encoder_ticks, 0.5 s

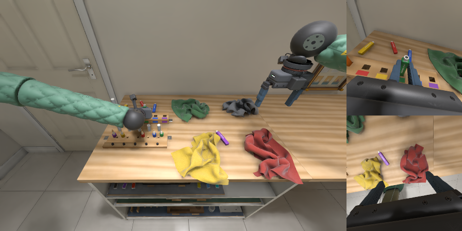R joints 103 78 -83 130 -75 103 -127, 536 -400 260, 0 0 -100, 0 -100 0, 110. L joints 106 44 -124 133 13 -76 -69, 728 142 99, 91 -2 -42, -2 -100 -1, 19. Torso joints 564. Base. Camera 145 -4 533, 77 -2 -64, -3 -100 0
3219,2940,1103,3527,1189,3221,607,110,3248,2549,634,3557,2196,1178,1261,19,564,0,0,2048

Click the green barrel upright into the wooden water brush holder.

3218,2938,1103,3524,1189,3221,607,110,3224,2547,628,3546,2172,1183,1273,0,563,0,0,2048
